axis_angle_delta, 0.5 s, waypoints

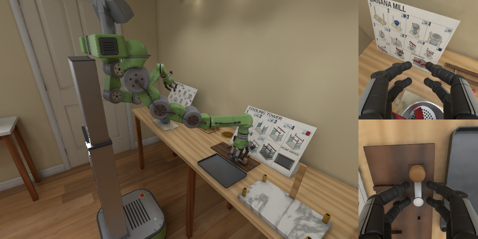R 586 -441 26, 0 0 -100, -100 -1 0, 32, tips 19 -24 146, 18 24 146, -18 24 146, -18 -24 146. L 604 349 292, 61 24 -75, 37 -93 0, 25, tips 18 21 147, 18 -20 147, -18 -20 147, -18 20 147. Base. Camera -192 -956 668, 50 76 -41, 83 -55 1

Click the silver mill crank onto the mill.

right position: 0.0 0.0 0.0; gripper: 1.5; thumb: 0.0 0.8 0.0; index: 0.0 -1.0 0.0; middle: 0.0 -0.7 0.0; ring: 0.0 0.8 0.0
left position: 0.0 0.0 0.0; gripper: 2.5; thumb: 0.1 0.0 0.0; index: 0.0 0.0 0.0; middle: 0.0 0.0 0.0; ring: 0.0 0.0 0.0
base: 0.0 0.0 0.0
